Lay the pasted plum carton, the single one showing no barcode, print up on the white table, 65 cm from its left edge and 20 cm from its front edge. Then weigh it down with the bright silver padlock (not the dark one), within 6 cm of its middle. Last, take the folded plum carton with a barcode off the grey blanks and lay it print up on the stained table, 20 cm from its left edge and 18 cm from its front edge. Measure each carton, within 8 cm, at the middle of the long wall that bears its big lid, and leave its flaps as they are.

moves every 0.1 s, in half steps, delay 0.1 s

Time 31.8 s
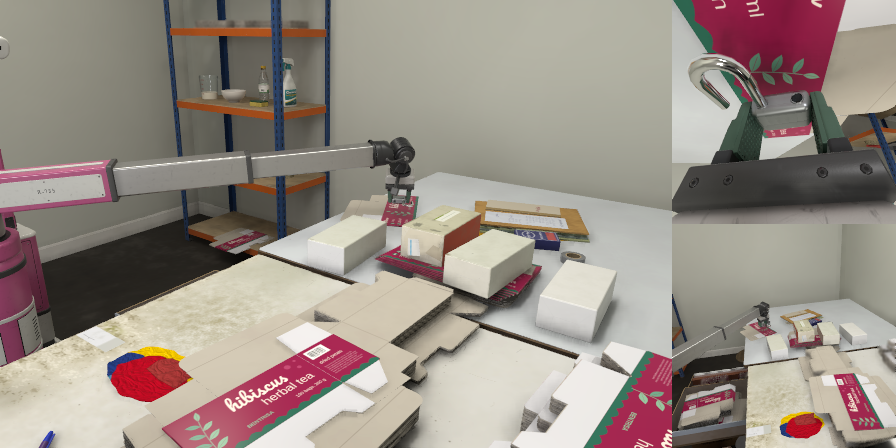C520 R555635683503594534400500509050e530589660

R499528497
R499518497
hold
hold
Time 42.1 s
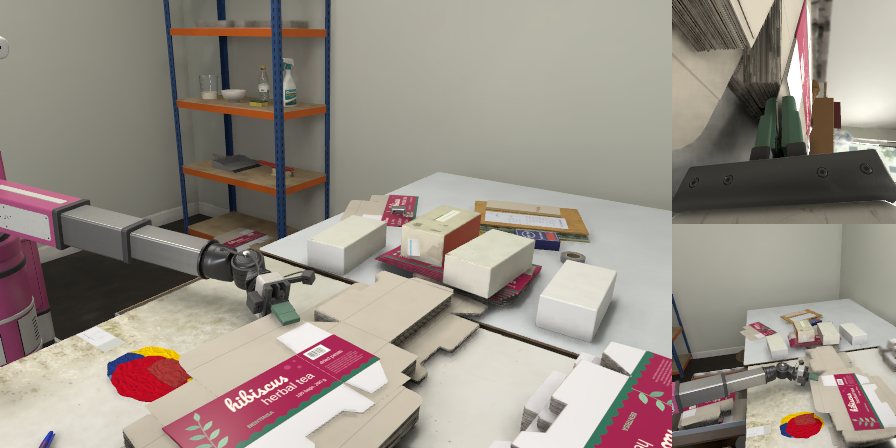C520 R480632474554523419517403484002e431618522

R498496499497500498500
R498494499495500497500
R501494498495500497500
R501494498496500495500
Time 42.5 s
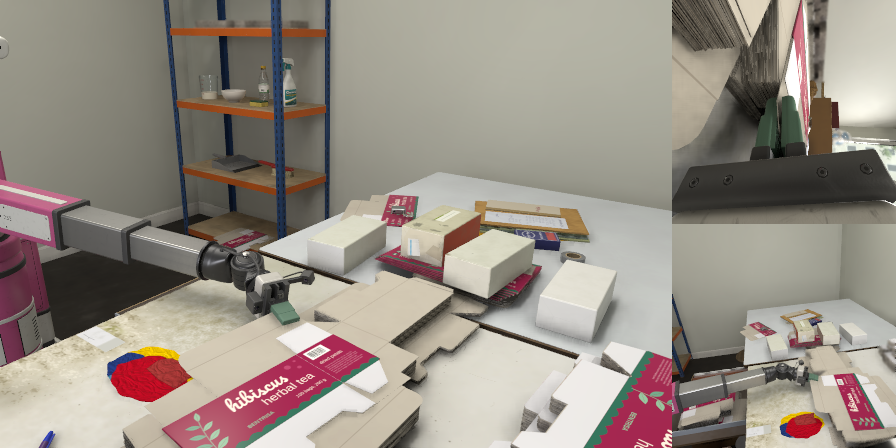C520 R480631474554519418514402486002e430619522

R500494500496500495500
R500494500496500495504
R501490498497500498500
R501482498498500499490
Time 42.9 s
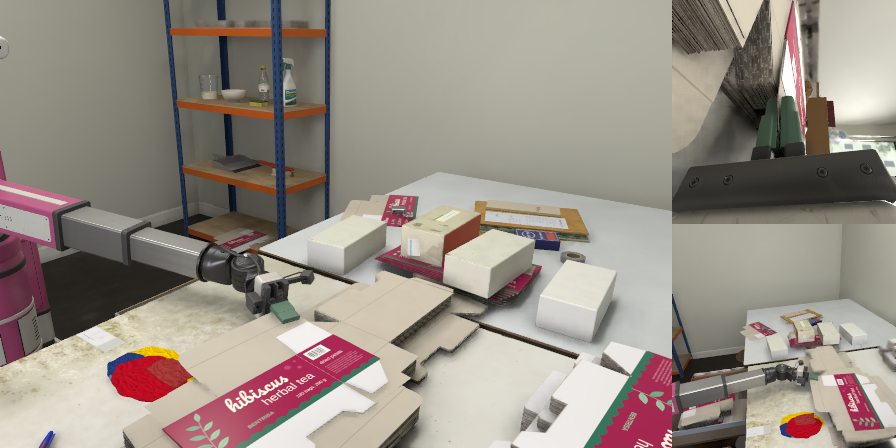C520 R480630474555515418511401489001e430620523

R503464495504500505500
R504442493510500511500
R509418489517500518500
R510404487521500523500
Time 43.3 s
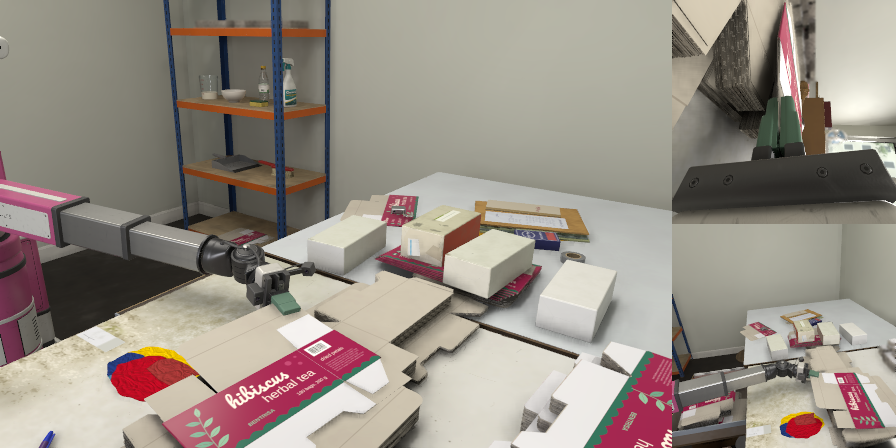C520 R481622473554521418515402485000e432607521

R513402487524500526500
R513406487524500529500
R514412485526500530500
R514416485527500529500
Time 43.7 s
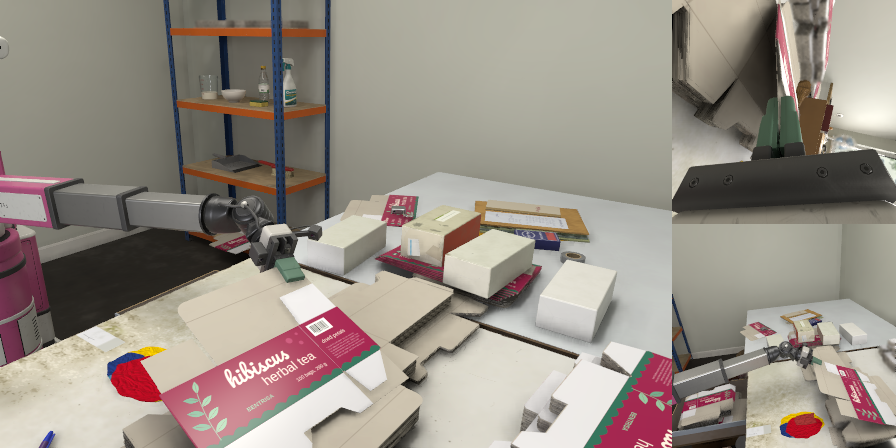C520 R483603471548544424533411469000e438579516

R512420489529500530500
R511426490528500531500
R508430491526500530500
R505434492527500529500
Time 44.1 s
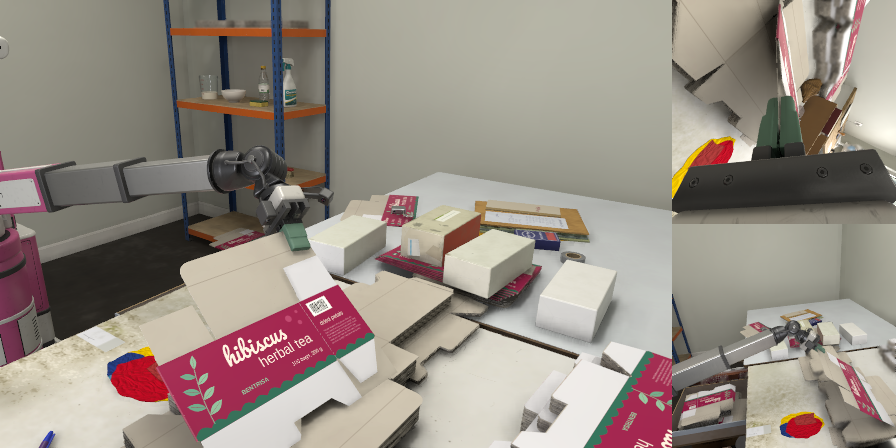C520 R486588469536568436550428452000e447556508

R504430493524500526500
R501428498521500523500
R496426514514498516500
R490430531508496510500
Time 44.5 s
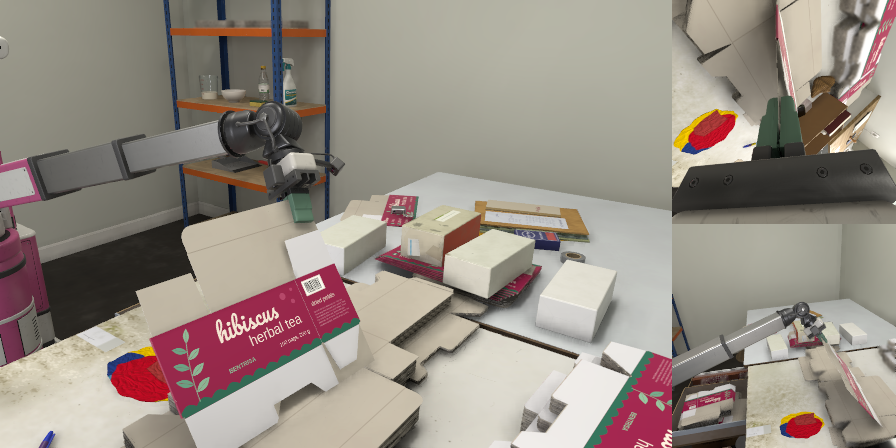C520 R487572469522583449562448441000e453537503

R481446557502494504500
R475462574499492502500
R474480576500492500500
R480490563500492500500
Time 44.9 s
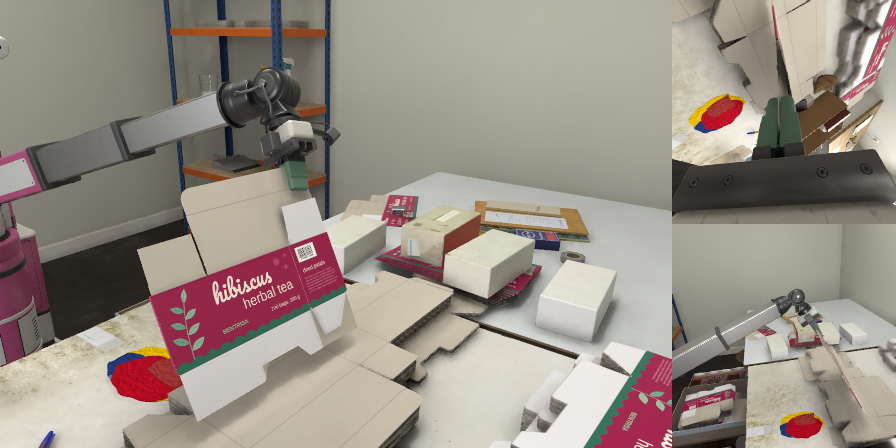C520 R483564480522584451566450444000e449529514

R488494535
hold
hold
hold
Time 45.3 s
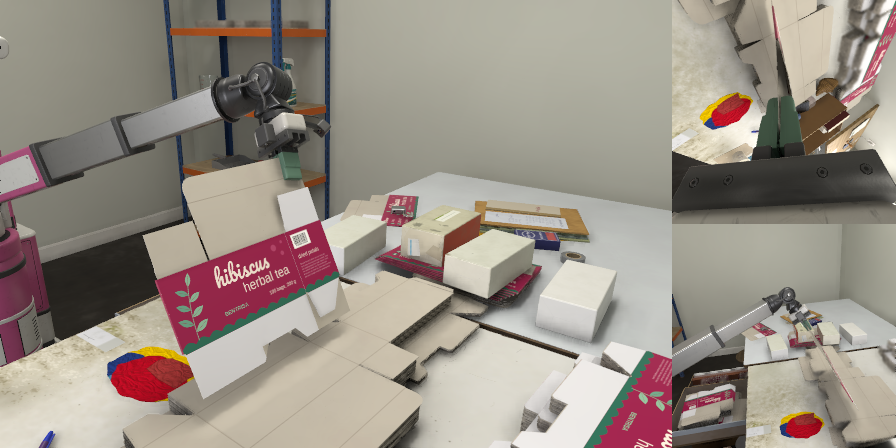C520 R481563487524584452567450445000e447529518

hold
R492496521500498500500
R485494547499494502500
R474492576497490501500
R470492590498490499500
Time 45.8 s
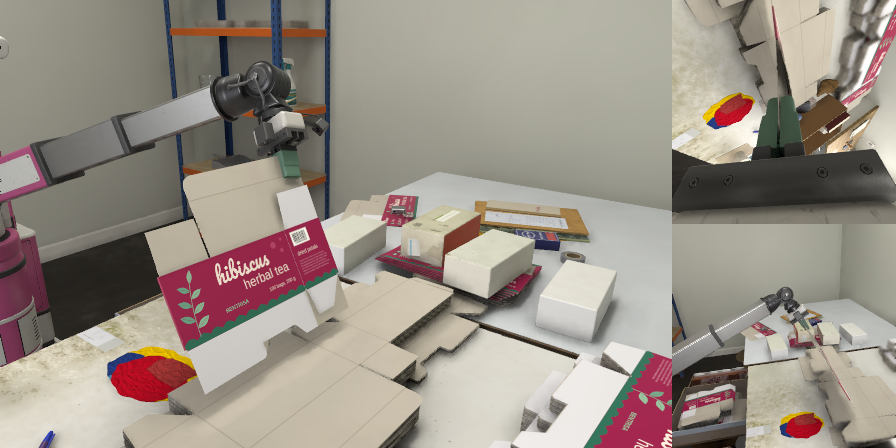C520 R479563493525585453569450447000e443528526

R466498601500488500500
R465504605500488500500
R465512605500488500500
R466518604500488500500
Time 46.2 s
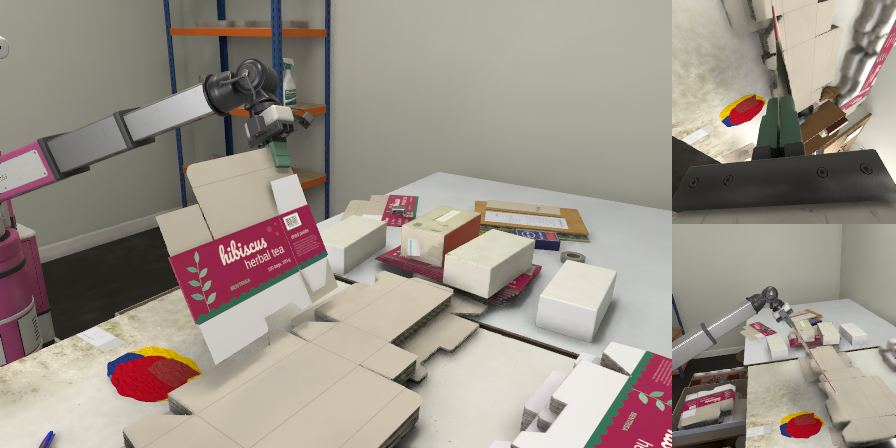C520 R472563514529584455573450453000e434530544

R467528602500488500500
R467536599500488500500
R469544596500488500500
R471550588498488499500
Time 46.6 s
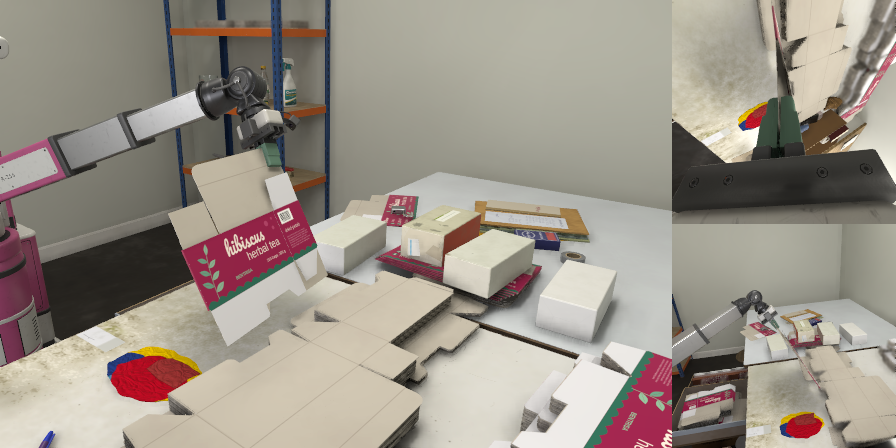C520 R465569535533584457576450459000e425537562

R474562569498490496500
R475572552497494493500
R465576537494496487500
R452574532491498480500
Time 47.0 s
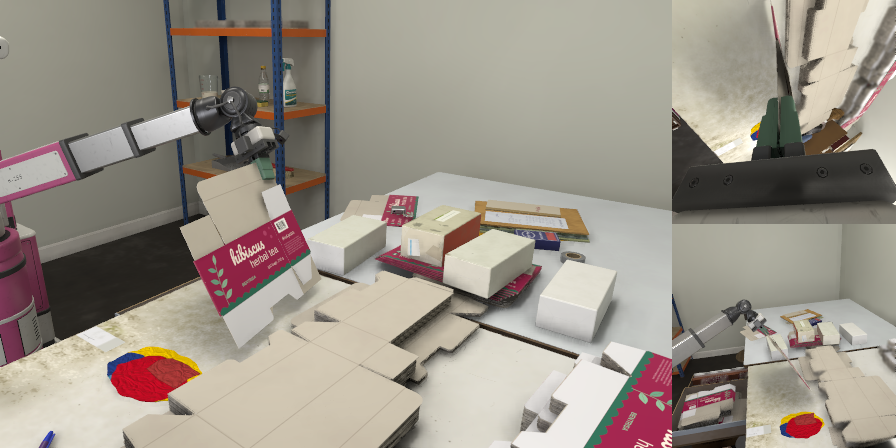C520 R459585549539581457576445465000e416551573

R437568529488500474500
R430564529487500468500
R429562531485500467500
R434564527483500466500
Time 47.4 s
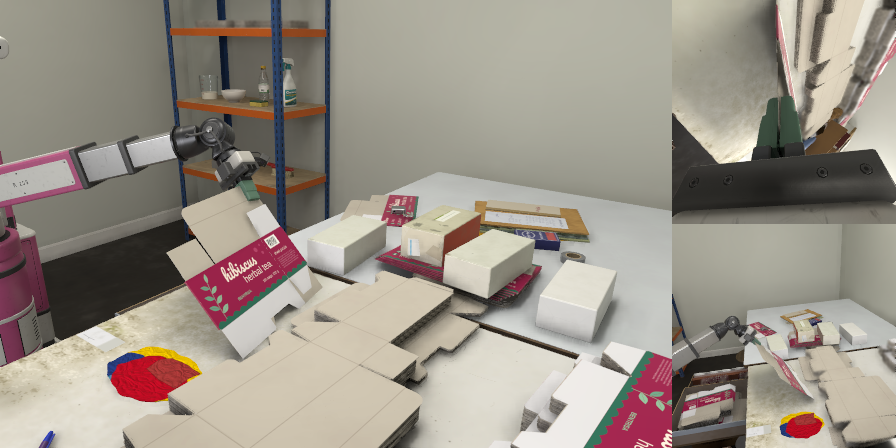C520 R448597555553569451565430471000e394570581

R442566525483500466500
R447570524484500464500
R454572521484500464500
R459576517484500464500
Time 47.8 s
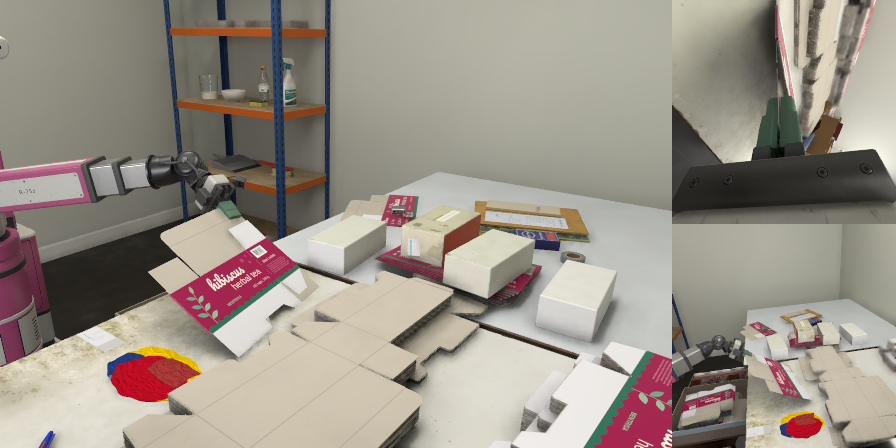C520 R436611560568548444545413479000e376592589

R464578516483498466500
R468580513485500467500
R473580509485500467500
R481576507487500468500
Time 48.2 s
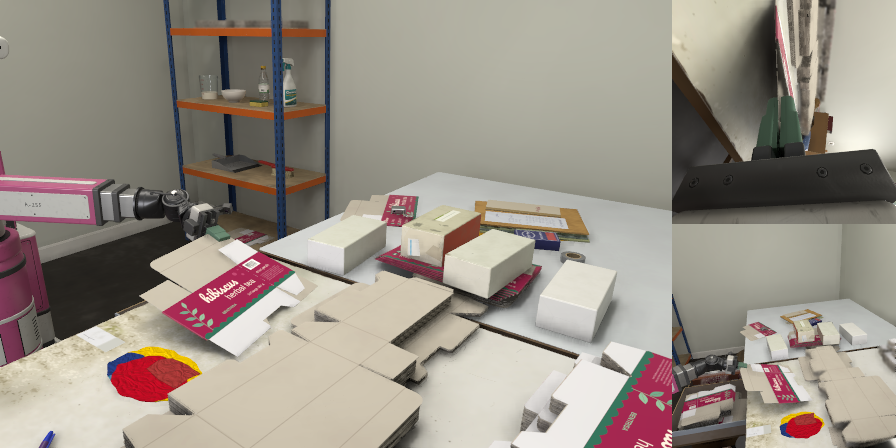C520 R429628563577524440522403490000e366616592

R488566504488500474500
R493552503491500480500
R494540501495500485500
R497528501496500491500
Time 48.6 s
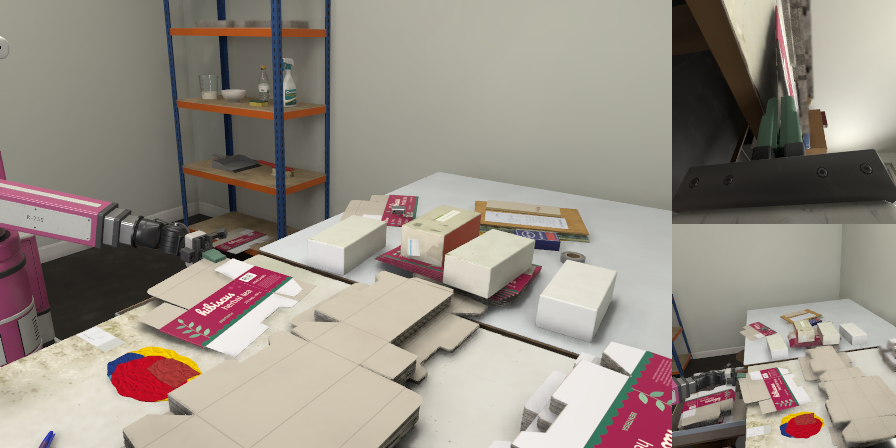C520 R426641564579505440505400498000e363633594

R500514500499500494500
hold
R499498497500500500500
hold
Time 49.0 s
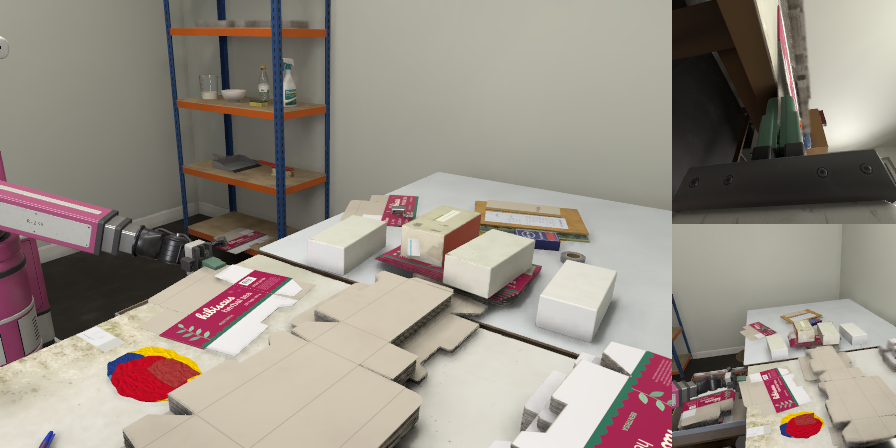C520 R426644565580502439501400499000e364635594

hold
R501498498500500500540
R501498498500500500540
R501500498500500500540
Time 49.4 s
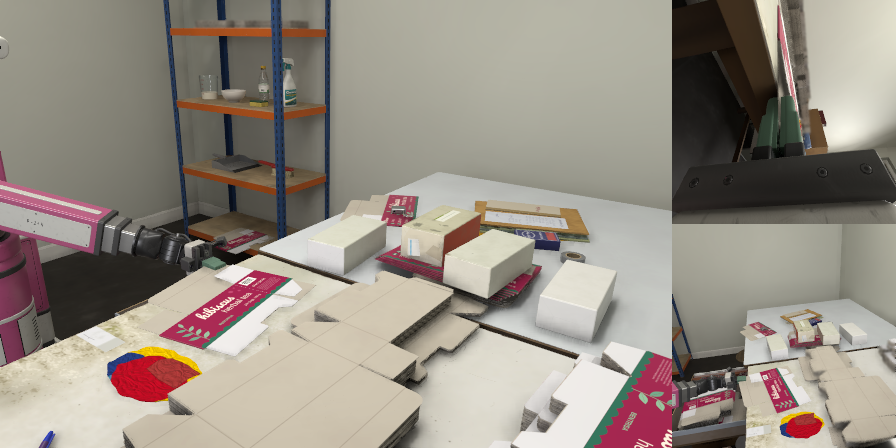C520 R426644564580502440501400499008e364635594

R498498499500500500540
R498498499500500500540
R498498499500500500540
R501498498500500500534
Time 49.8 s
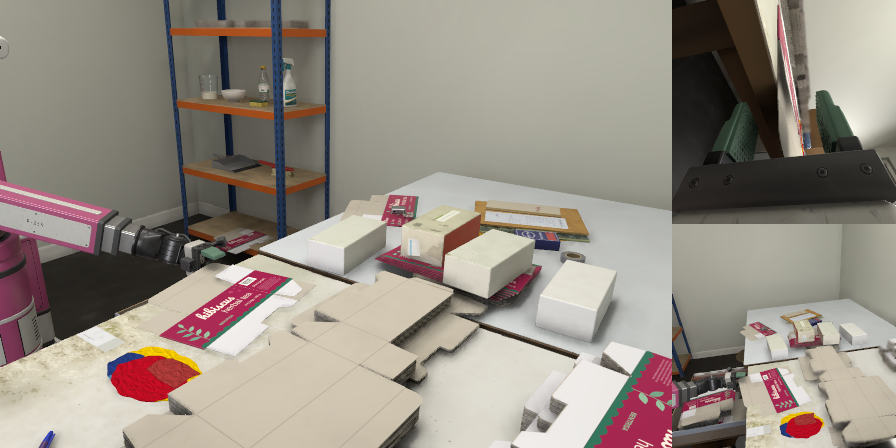C520 R426644564580502440501400499080e363636594

R501498498
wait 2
R499500502
R501500506
R505500519
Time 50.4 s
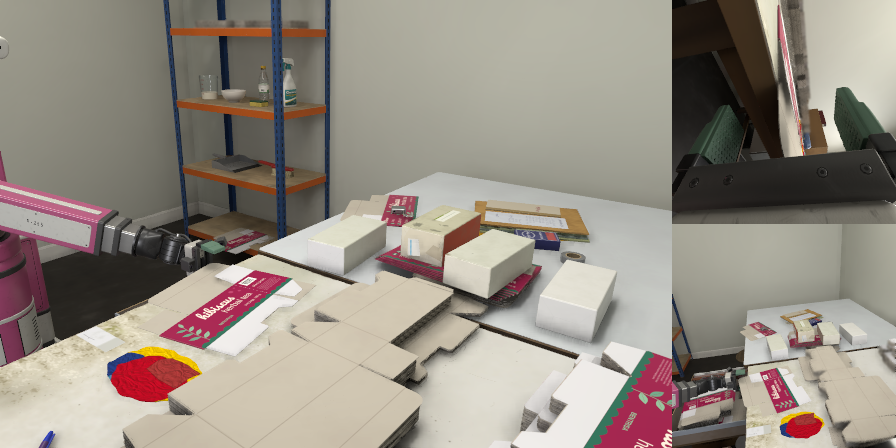C520 R426644565580501440501400499094e364636594

R509498539
R512488552501500503500
R515470559502500504500
R512446550505500508500
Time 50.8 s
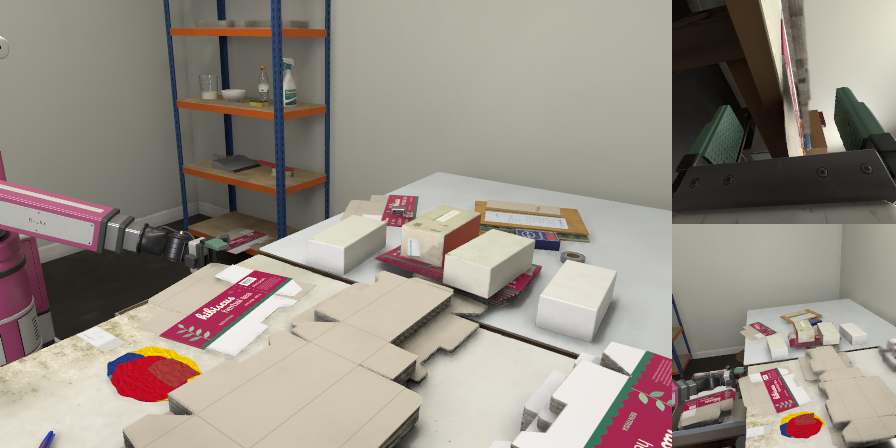C520 R428643573579503439503400499094e366633602

R506422532506500513500
R500404519508500517500
R499398513511500521500
R496408514511500521500
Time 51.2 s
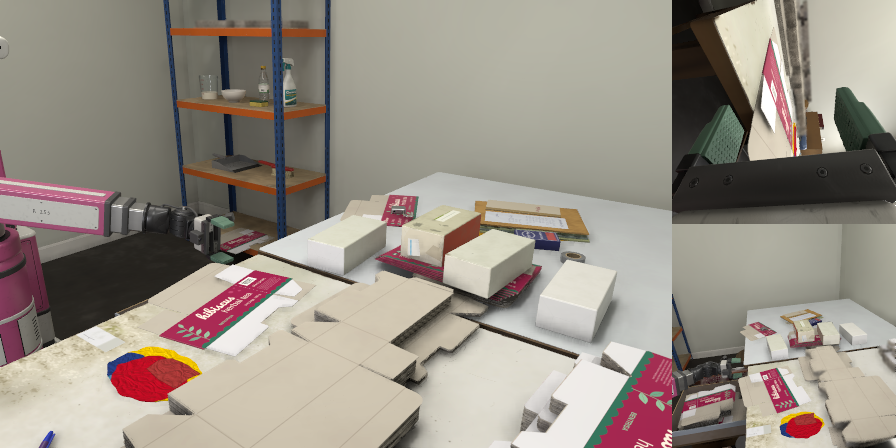C520 R429627580579513440512401494094e367614607

R496428514509498520500
R497454512507498516500
R499476506
R500492500
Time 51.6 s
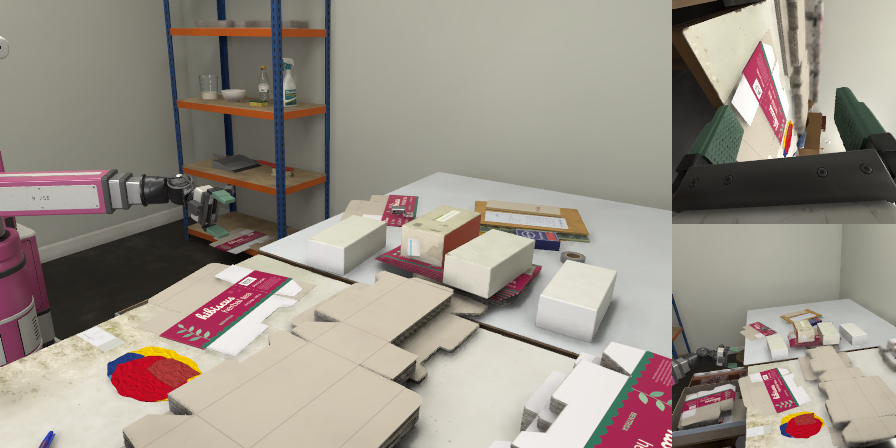C520 R429614583576527442525404488094e367600608

hold
hold
hold
hold
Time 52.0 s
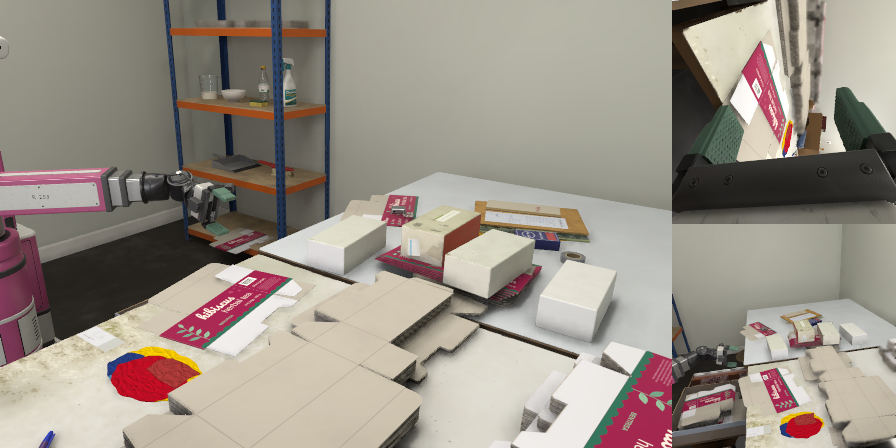C520 R429614583576527441525404488094e367600608

R499498497
R500498496
hold
hold
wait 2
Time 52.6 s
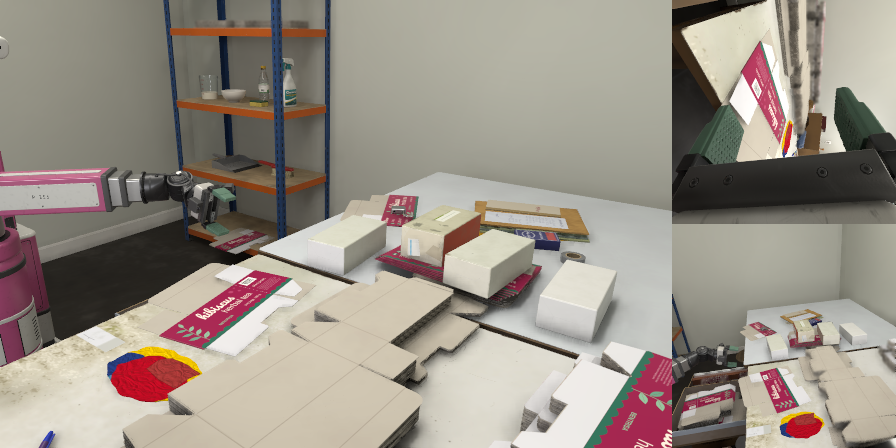C520 R429614582576527441525404488094e367600608

hold
hold
hold
hold
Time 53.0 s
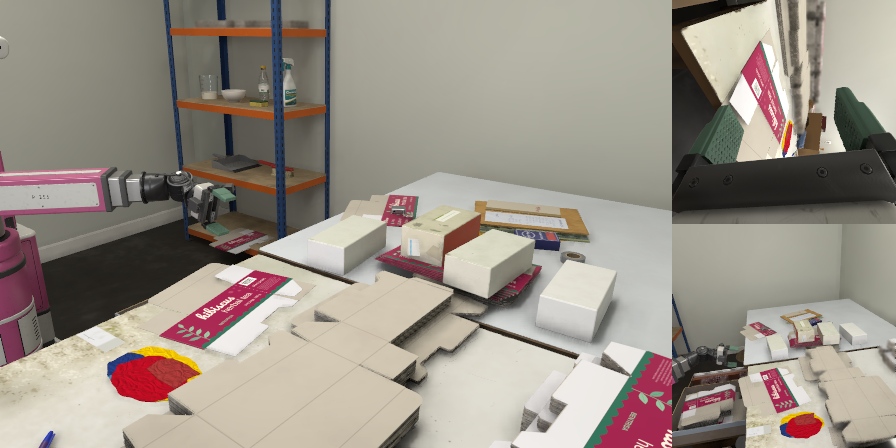C520 R429614582576527441525404488094e367600608

hold
hold
hold
hold
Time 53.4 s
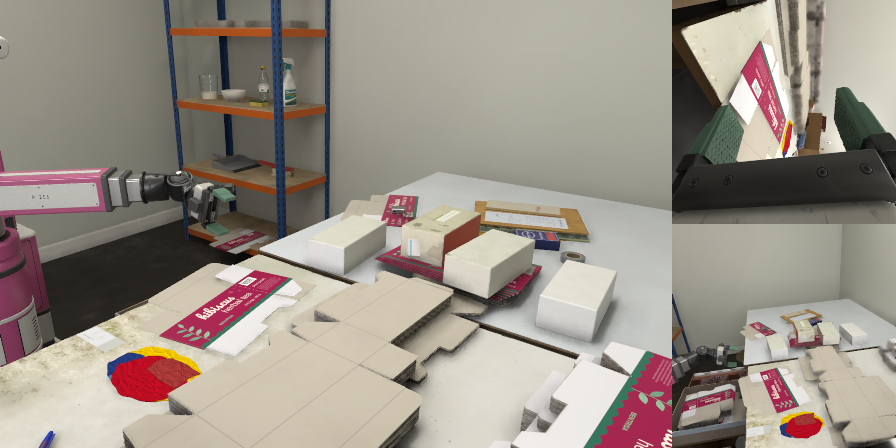C520 R429614582576527441525404488094e367600608

done
